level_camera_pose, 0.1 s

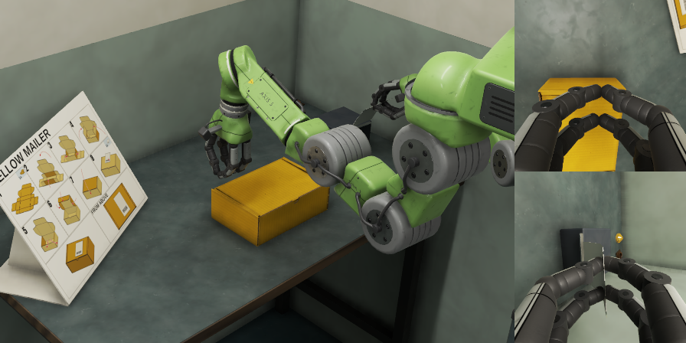R 346 908 1918, -63 56 54, -36 -82 44, 0, tips 18 -2 145, 18 8 146, -18 9 145, -18 -1 143. L -39 910 1573, -10 99 10, -69 -14 71, 0, tips 19 7 145, 18 -6 146, -18 -8 146, -18 5 146. Base. Camera 1876, 2 50 86, 100 -3 0
R586727729437556554464418544000t500500500i500500500m500500500r500500500 L490728643490599510431486571000t500500500i500500500m500500500r500500500 B500500500

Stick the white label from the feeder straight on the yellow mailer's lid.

R586727730437557553464418544000t500521487i500464476m500466478r500527481 L490728644t500498499i500504499m500504498r500497498
